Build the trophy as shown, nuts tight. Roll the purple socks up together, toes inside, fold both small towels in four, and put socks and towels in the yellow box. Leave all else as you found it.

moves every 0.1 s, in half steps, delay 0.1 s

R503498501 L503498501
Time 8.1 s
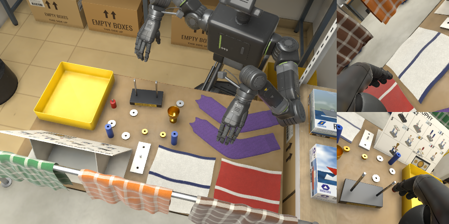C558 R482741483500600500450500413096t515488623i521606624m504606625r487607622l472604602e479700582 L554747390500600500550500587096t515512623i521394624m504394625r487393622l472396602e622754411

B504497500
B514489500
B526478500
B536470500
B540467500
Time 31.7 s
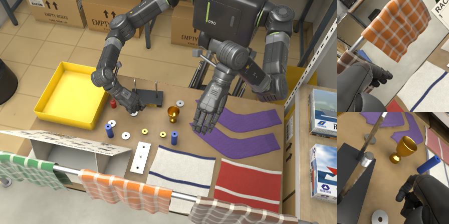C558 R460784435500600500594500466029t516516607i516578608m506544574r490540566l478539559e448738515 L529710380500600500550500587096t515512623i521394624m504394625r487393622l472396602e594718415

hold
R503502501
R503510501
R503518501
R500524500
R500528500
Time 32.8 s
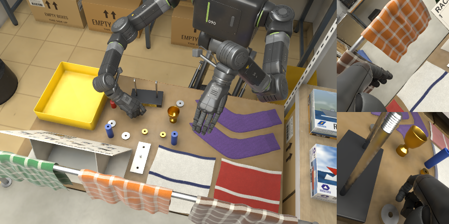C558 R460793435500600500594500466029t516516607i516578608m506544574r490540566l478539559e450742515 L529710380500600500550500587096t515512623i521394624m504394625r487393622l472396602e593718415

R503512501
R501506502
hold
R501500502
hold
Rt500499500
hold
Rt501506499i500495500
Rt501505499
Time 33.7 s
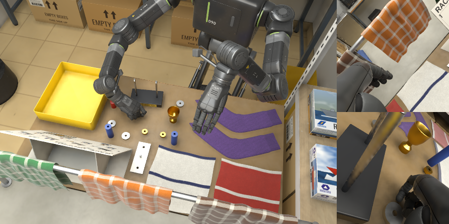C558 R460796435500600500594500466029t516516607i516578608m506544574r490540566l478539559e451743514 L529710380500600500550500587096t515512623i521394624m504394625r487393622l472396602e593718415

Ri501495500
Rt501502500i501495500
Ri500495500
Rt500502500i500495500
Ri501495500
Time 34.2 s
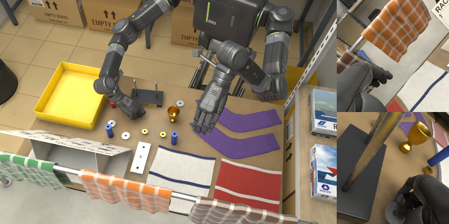C558 R460796435500600500594500466020t517522606i517570607m506544574r490540566l478539559e451743514 L529710380500600500550500587096t515512623i521394624m504394625r487393622l472396602e593718415

Ri500500501
Ri500499500m500500499r500500499
Rt500503499i500498499m500500497r500500497l501500497
hold
Rt501504499i501496499m500500497r500500497
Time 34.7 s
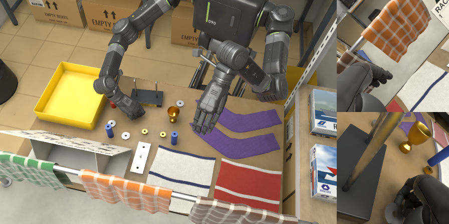C558 R460796435500600500594500466018t517523606i517568607m507544573r490540565l478539559e451743514 L529710380500600500550500587096t515512623i521394624m504394625r487393622l472396602e593718415

Ri501495499m500500497r500500497l501500498
Rm500500497l500500498
Rt500503499m500500497r500500497l500500498
Rm500500497l500500498
R501494502
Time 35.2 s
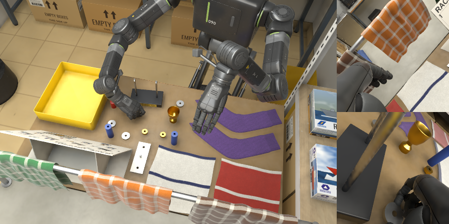C558 R460796435500600500594500466017t518524606i517568608m507544568r490540561l479539555e451743514 L529710380500600500550500587096t515512623i521394624m504394625r487393622l472396602e593718415

R501490502m500500497r500501498l500501498
R503486501
R503482501
R503480501m500501500r500502499l500501500
R501478502
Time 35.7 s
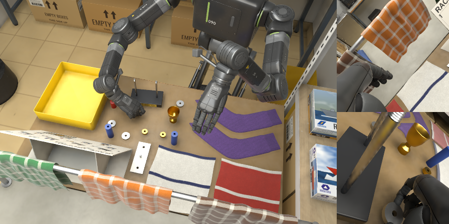C558 R460794435500600500594500466017t518524606i517568608m507544565r490541558l478540552e450742514 L529710380500600500550500587096t515512623i521394624m504394625r487393622l472396602e593718415

R501480502
R501480502
R503482501
R503482501
R503486501
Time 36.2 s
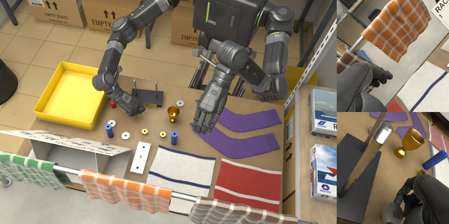C558 R460790435500600500594500466017t518524606i517568608m507545565r490543557l478541552e449741515 L529710380500600500550500587096t515512623i521394624m504394625r487393622l472396602e593718415

R501490502
hold
hold
hold
R503488501
R503478501
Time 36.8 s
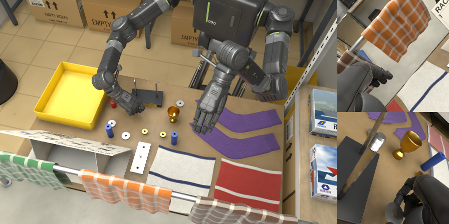C558 R460788435500600500594500466017t518524606i517568608m507545565r490543557l478541552e449740515 L529710380500600500550500587096t515512623i521394624m504394625r487393622l472396602e593718415

R501464502
R501456502e492478498
R501444502e489472497
R503434501
R503430501
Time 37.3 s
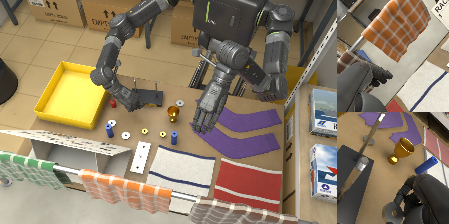C558 R460780435500600500594500466017t518524606i517568608m507545565r490543557l478541552e447736515 L529710380500600500550500587096t515512623i521394624m504394625r487393622l472396602e594717415

R501428502
R501428502
R502430503
R502434508500502500500
R504442514500506500500
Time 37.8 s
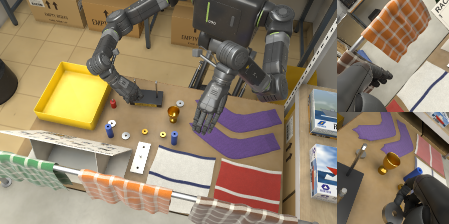C558 R460763435500600500594500466017t518524606i517568608m507545565r490543557l478541552e445730514 L529710380500600500550500587096t515512623i521394624m504394625r487393622l472396602e594718415

R506458529500510500500
R507472543500514500500
R508488556500520500500e474502566
R510496564502522499500
R509502567502522499500
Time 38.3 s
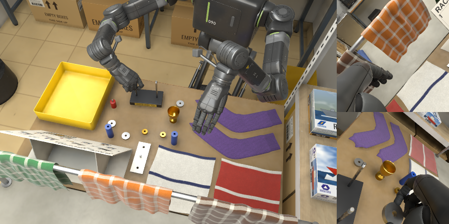C558 R461754442500600500590500457017t518524606i517568608m507545565r490543557l478541552e441728523 L529710380500600500550500587096t515512623i521394624m504394625r487393622l472396602e594718415

R508504560500520500500
R508506544500516500500
R507510528500510500500
R505514513
R503512505502502499500
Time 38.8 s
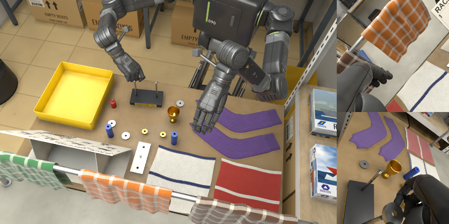C558 R463756455500600500583500444017t518524606i517568608m507545565r490543557l478541552e438729539 L529710380500600500550500587096t515512623i521394624m504394625r487393622l472396602e594718415

R503506501
hold
hold
hold
R503500501
R503502501498500501500
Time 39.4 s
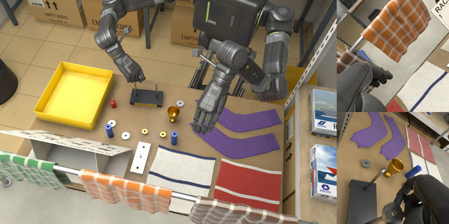C558 R463758456500600501582500443017t518524606i517568608m507545565r490543557l478541552e438729540 L529710380500600500550500587096t515512623i521394624m504394625r487393622l472396602e593718415

R501504502
R501504502
R503504501
R503504501
R503502501
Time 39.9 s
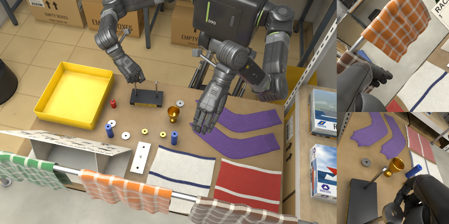C558 R463759456500600500582500443017t518524606i517568608m507545565r490543557l478541552e438730541 L529710380500600500550500587096t515512623i521394624m504394625r487393622l472396602e593718415

R503502501
R503504501
R503504501
R503502501
R503502501
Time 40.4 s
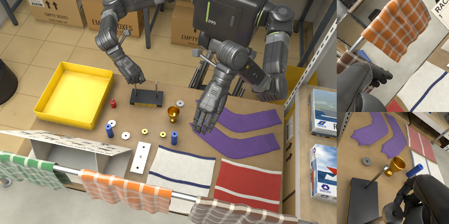C558 R463761456500600500582500443017t518524606i517568608m507545565r490543557l478541552e438731541 L529710380500600500550500587096t515512623i521394624m504394625r487393622l472396602e593718415

hold
hold
hold
R501502502
R501506502
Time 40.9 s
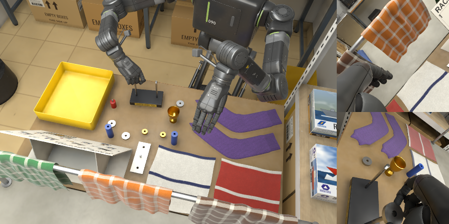C558 R463761456500600500582500443017t518524606i517568608m507545565r490543557l478541552e438731541 L529710380500600500550500587096t515512623i521394624m504394625r487393622l472396602e593718415

R501510502
R503512501
R503510501
R503506501
R503502501
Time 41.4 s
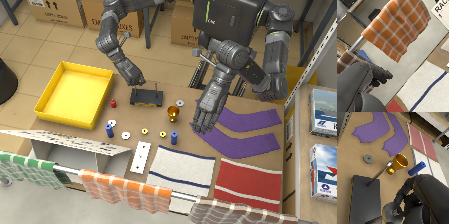C558 R463764456500600500582500443017t518524606i517568608m507545565r490543557l478541552e438732542 L529710380500600500550500587096t515512623i521394624m504394625r487393622l472396602e593718415

hold
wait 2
Rt499501500i500497499
Rt500499500i500499500
Ri500501500
Rt500498500i500502500
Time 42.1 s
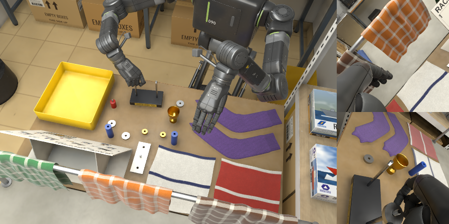C558 R463765456500600500582500443018t517524607i517569608m507545565r490543557l478541552e438732542 L529710380500600500550500587096t515512623i521394624m504394625r487393622l472396602e593718415

Rt500498500i500503500
Rt500497500i500503500
Rt499493501i499508500m500499503r500498502l500499502
Rt498494500i499507499m500499506r500498504l500499504
Rm500500506r500497504
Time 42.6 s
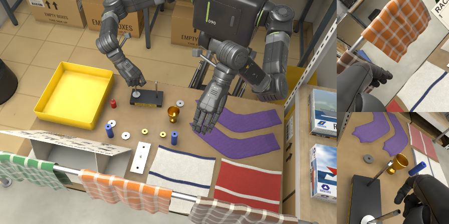C558 R463765456500600500582500443025t517519607i517574608m507544565r490542558l478541553e438732542 L529710380500600500550500587096t515512623i521394624m504394625r487393622l472396602e593718415

Rm500500505r500500506l500500503
Rm500500504r500500504
Rr500501503l500500502
Rl501499502
Rr500500501l501499502
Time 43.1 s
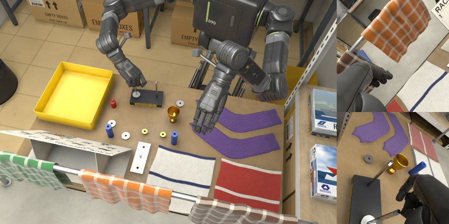C558 R463765456500600500582500443031t516516607i516579607m507544574r490540565l478540558e438732542 L529710380500600500550500587096t515512623i521394624m504394625r487393622l472396602e593718415

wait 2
R503484501
R503470501
R503452501
R505442501500502500500
R512442500500508500500
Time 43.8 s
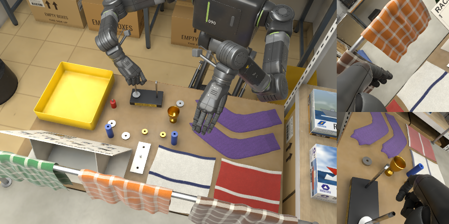C558 R463760456500600500582500443031t516516607i516579607m507544574r490540566l479539559e438730541 L529710380500600500550500587096t515512623i521394624m504394625r487393622l472396602e593718415

R522452498500516500500
R533472497500524500500
R542488496500530500500e496488509
R545498497500534500500e497494511
R546500496500536500500e498498508
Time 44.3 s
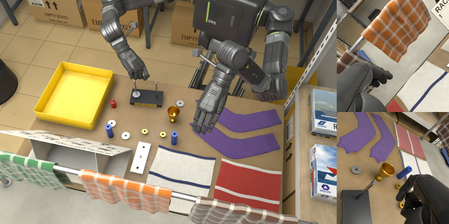C558 R468751455500600500573500431031t516516607i516579607m507544574r490540566l479539559e437727541 L529710380500600500550500587096t515512623i521394624m504394625r487393622l472396602e593718415

R546500496500536500500
R545498494500536500500
R545498494500536500500
R545500494500536500500
R545500494500536500500
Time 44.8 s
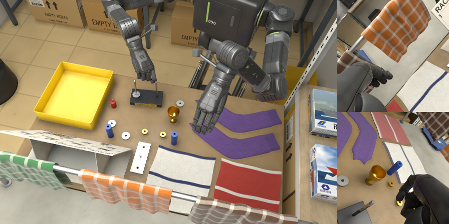C558 R479751453500600500548500412031t516516607i516579607m507544574r490540566l479539559e437727541 L529710380500600500550500587096t515512623i521394624m504394625r487393622l472396602e593718415

R544500495500536500500
R546500496500536500500
R546498496500536500500
R546498496498534501500
R545500494498534501500
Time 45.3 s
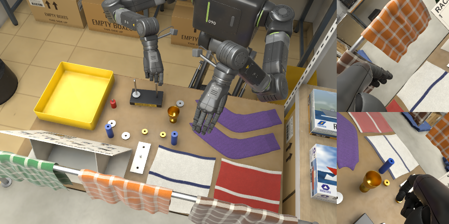C558 R490751452500600501519501402031t516516607i516579607m507544574r490540566l479539559e438728534 L529710380500600500550500587096t515512623i521394624m504394625r487393622l472396602e593718415

R544500495500536500500
R546500496500536500500
R546498496500536500500
R545498494500536500500
R544498495500536500500e535498430
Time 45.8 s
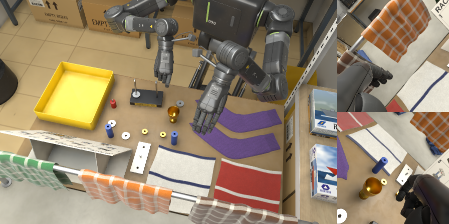C558 R501752450500600500488500401031t516516607i516579607m507544574r490540566l479539559e443731519 L529710380500600500550500587096t515512623i521394624m504394625r487393622l472396602e593718415

R545502497500534500500e534488433
R540514497501532502500e530480440
R536530497501532502500e528482449
R527550498500528500500e522490466
R518566499500524500500e515494479
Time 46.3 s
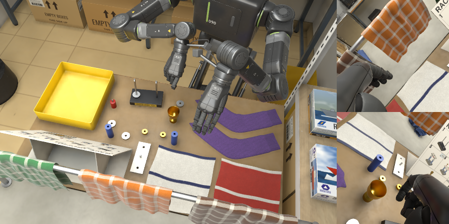C558 R511755449500600500460500408031t516516607i516579607m507544574r490540566l479539559e451728503 L529710380500600500550500587096t515512623i521394624m504394625r487393622l472396602e593718415

R513582502500522500500e513514487
R510588501500520500500e518536494
R507590503500514500500e516550504
R504582502e511544510
R502572503e505536513
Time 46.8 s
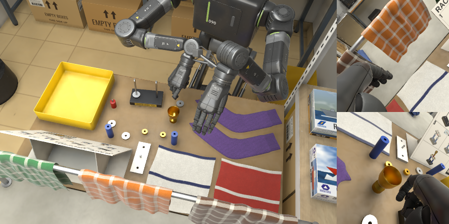C558 R514775448500600500444500417031t516516607i516579607m507544574r490540566l479539559e455733501 L529710380500600500550500587096t515512623i521394624m504394625r487393622l472396602e594717415

R501556502e504528511
R498538501500502500500e503518510
R499524503e501512506
R501512502
hold
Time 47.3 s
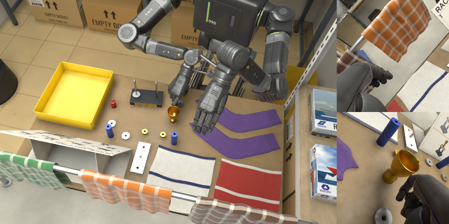C558 R514788448500600501443500418031t516516607i516579607m507544574r490540566l479539559e457740503 L529710380500600500550500587096t515512623i521394624m504394625r487393622l472396602e593717415

hold
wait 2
R499502503
R499508503
R499514503
R501518502
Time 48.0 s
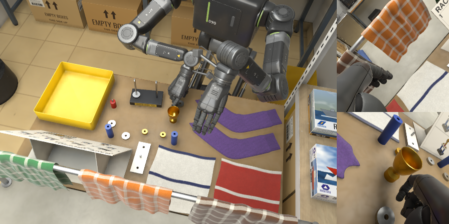C558 R514790449500600501443500418031t516516607i516579607m507544574r490540566l479539559e457741503 L529710380500600500550500587096t515512623i521394624m504394625r487393622l472396602e593718415

R501520502
R499520503
R498516501
R499512503
R501508502
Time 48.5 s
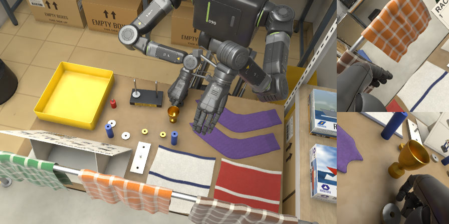C558 R514795449500600501443500418031t516516607i516579607m507544574r490540566l479539559e457743505 L529710380500600500550500587096t515512623i521394624m504394625r487393622l472396602e593718415

R501506502
hold
hold
Rt501502499i500497500
Rt501505499i500495500
hold
